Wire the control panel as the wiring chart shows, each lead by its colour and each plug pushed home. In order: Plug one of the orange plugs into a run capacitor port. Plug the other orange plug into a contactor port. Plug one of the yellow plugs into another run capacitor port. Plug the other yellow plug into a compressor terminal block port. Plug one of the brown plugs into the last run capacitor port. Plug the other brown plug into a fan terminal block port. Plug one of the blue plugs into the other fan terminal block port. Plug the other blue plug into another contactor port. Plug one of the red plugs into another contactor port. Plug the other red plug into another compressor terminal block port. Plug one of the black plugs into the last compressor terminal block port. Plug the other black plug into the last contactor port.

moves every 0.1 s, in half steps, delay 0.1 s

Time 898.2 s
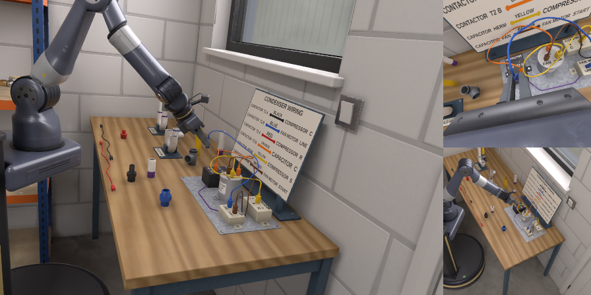C517 R495590542561576524537500407011e403481530

R516516542503500491500
R518528531
R518540520
R513542508502500499500
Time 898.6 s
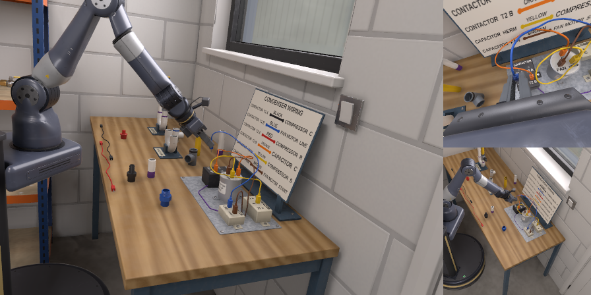C517 R498594550565571526537500407011e408485533

R507538503
R503528501
R500518500
hold
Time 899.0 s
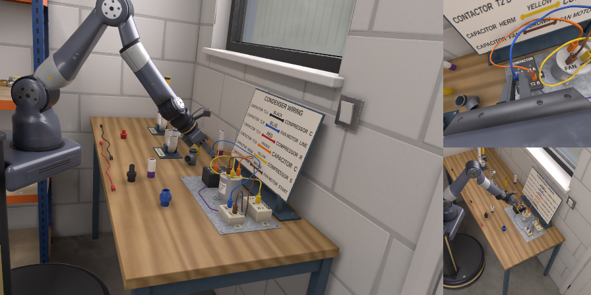C517 R500602551566571526537500407011e415490534

hold
hold
R497504499
R499510498
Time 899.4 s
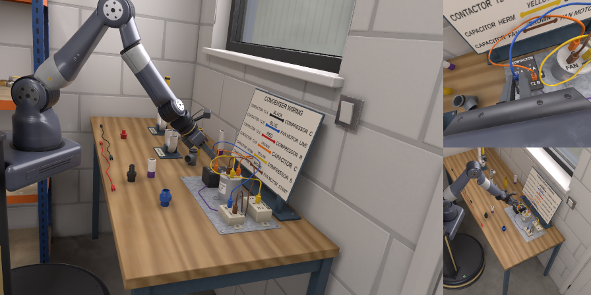C517 R500603551566571526537500407011e415490534

R499516498
R499518498
R499518498
R499518498
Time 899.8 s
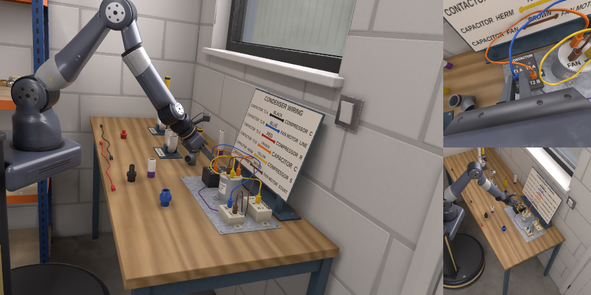C517 R500607551566571526537500407011e418493534

R500512500
R500506500
R500504500
hold
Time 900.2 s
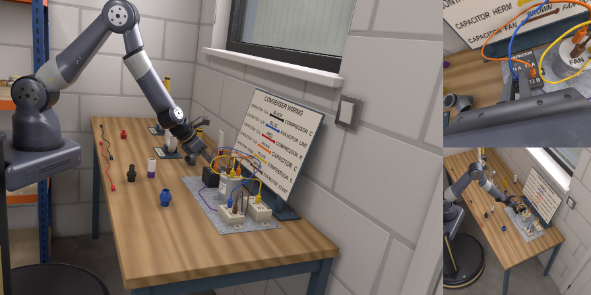C517 R500609551566571526537500407011e419494534

hold
R500508500
R500514500498500501500
R500520500
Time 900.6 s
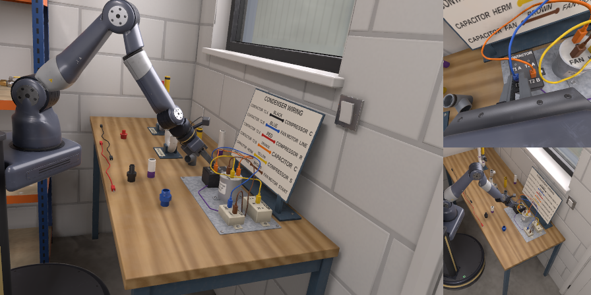C517 R500609551566570527537500407011e420494534

R500528500498500504500
R500534500
R500538500
hold
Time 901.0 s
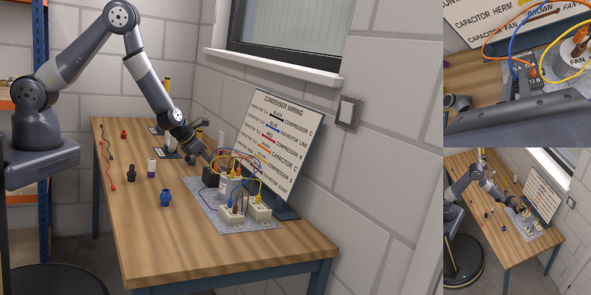C517 R500610551567570527538500407011e420495534

hold
R498530501497502509500
R498522501
R497512499
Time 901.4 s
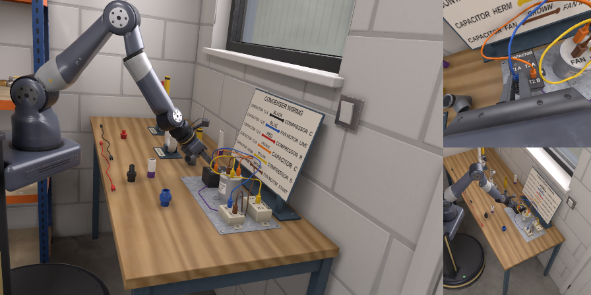C517 R501610551566570527537500407011e421495534

R497504499
R497502499
hold
hold
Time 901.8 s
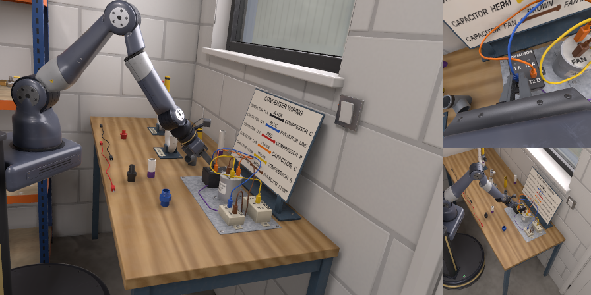C517 R501610551565572526537500407011e420495534

R497502499499500503500
R497502499498500504500
R497506499497500507500
R498508501497500509500
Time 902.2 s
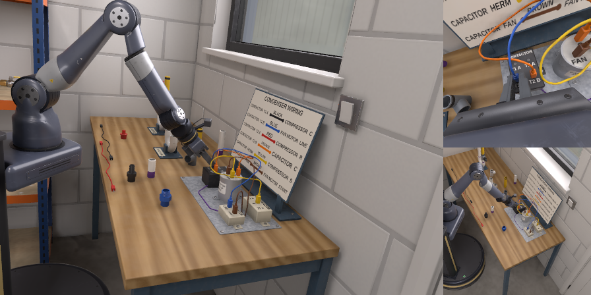C517 R501610551564573526537500407011e420495534

R497516499
R497522499498500504500
R497526499
R497522499
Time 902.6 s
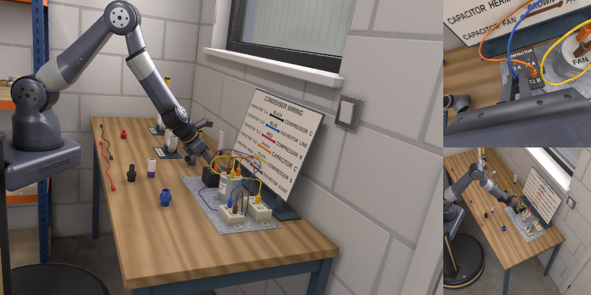C517 R501612551561575525538500407011e421495534

R497522499
hold
R497516499
R497508499
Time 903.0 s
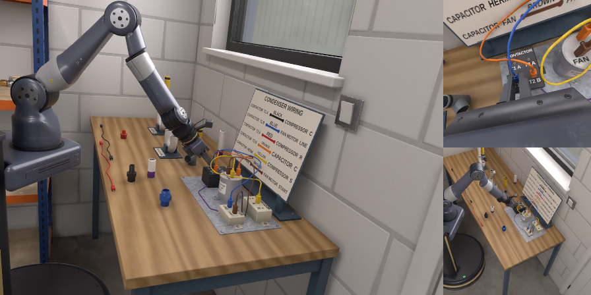C517 R501612551562574525538500407011e421495534

R497500499
R497494499
R497492499
hold
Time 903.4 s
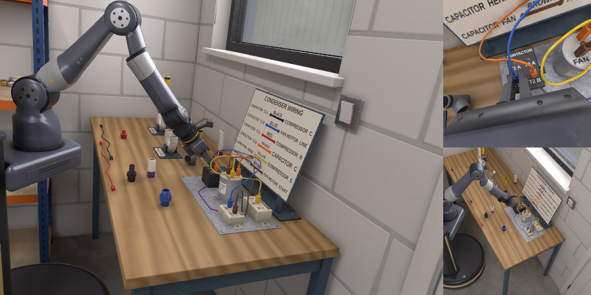C517 R501612551561576525537500407011e420495534

hold
R497492499500500500511
hold
hold
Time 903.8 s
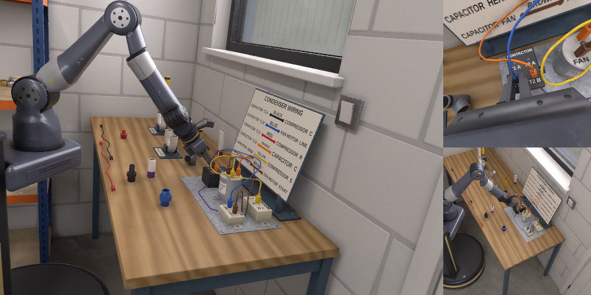C517 R501611551560576524537500407014e420495534

hold
R497498499
R492490498
R485480495
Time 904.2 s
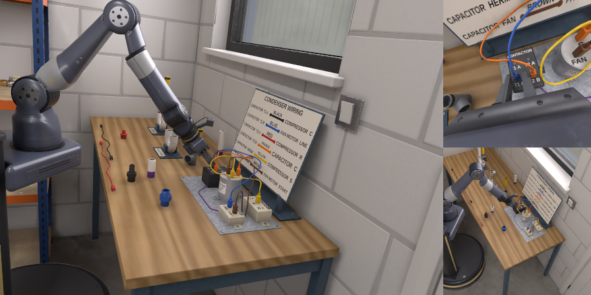C517 R500610551560576524537500407022e420494534

R472462494
R457452497
R447456506498502501500
R444472517499504503500
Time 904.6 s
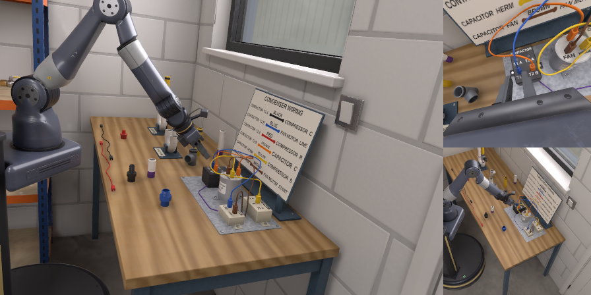C517 R494602550560576524537500407022e413488534

R450486525499506506500
R459496524497508507500
R471500518497508507500
R483502511
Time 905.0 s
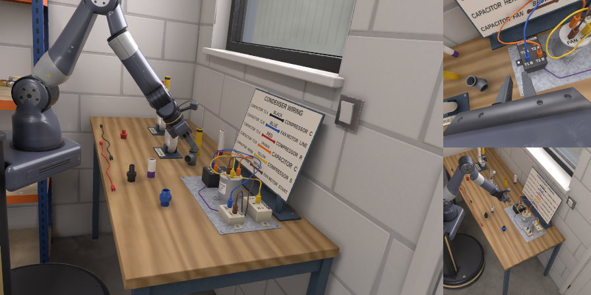C517 R484599555558579520532500405022e404482537

R488502508499502506500
R488500508499504506503
R490500507498504504500
R490500507498504504500
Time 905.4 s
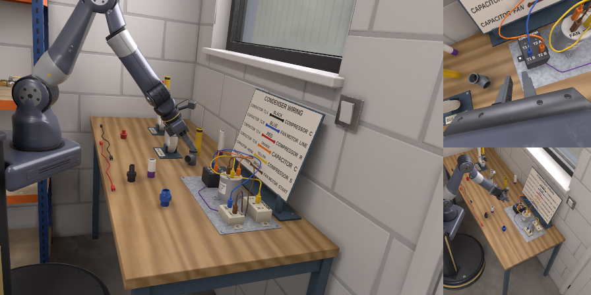C517 R481600556557581518530500405025e402481539

R490500507500504504500
R490498507499504506500
R490498507499504506500
R490498507499506506500
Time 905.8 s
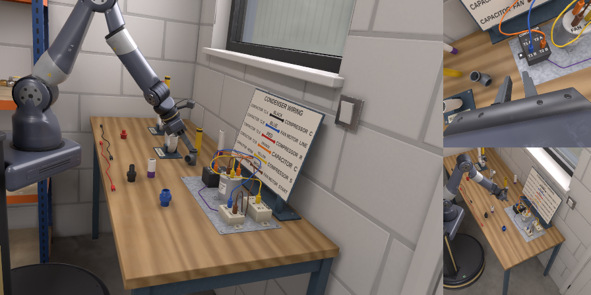C517 R479600558555582516528500404025e401481540

R489500505499506506500
R487500506498506504500
R483500511499506506500
R479500516498508508500
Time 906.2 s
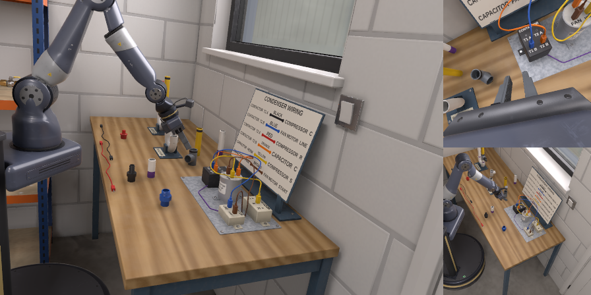C517 R476600560552584513523500403025e399480541

R471500518497514514500
R461500525496518517503
R442500535496526524500
R428500547499532532505
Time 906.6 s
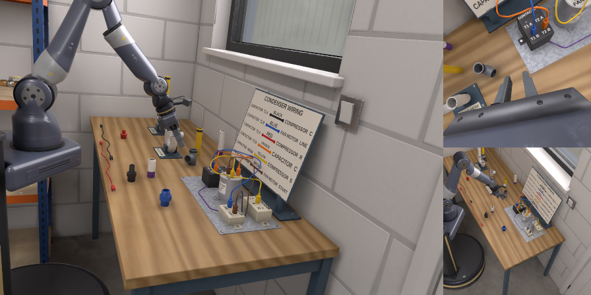C517 R470600564544590506513500401028e397479544

R418498553501536535500
R413500557503538538500
R411502558506538539500
R409502559509538540505
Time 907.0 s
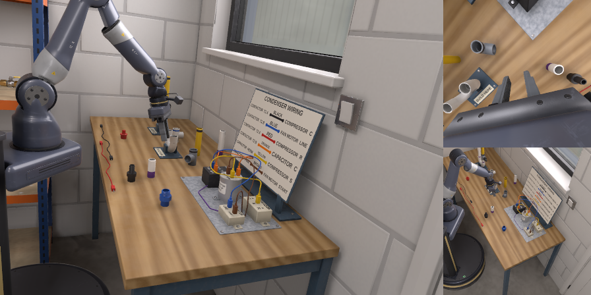C517 R452599575520598497486500401030e392478550

R409502559512538540500
R411502558513538539500
R411500558517538537500
R411500558520538535504
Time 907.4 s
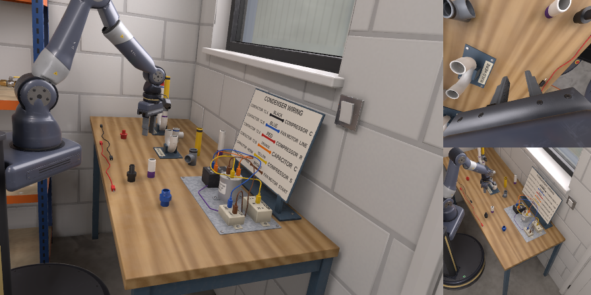C517 R431600589489599505456499410035e390478555

R412500559523538535500
R414500558526538533500
R411500558527538530500
R413500557527538528500
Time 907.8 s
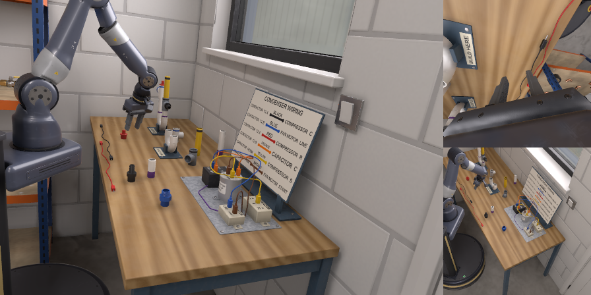C517 R412600602471592526432500426039e388478556

R419504555529536526500
R427506550529534522500
R437510543525530517500
R443512537523526514500
